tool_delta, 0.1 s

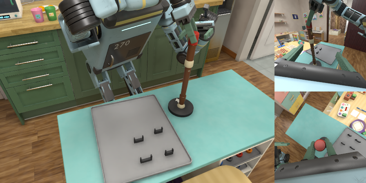R 202 316 676, 44 88 -18, -39 0 -92, 33. L 249 397 857, -56 7 -83, -78 28 56, 110. Camera 669, 0 64 77, 100 0 0

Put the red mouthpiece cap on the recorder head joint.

R495501515500497500490 L499499500500500500500
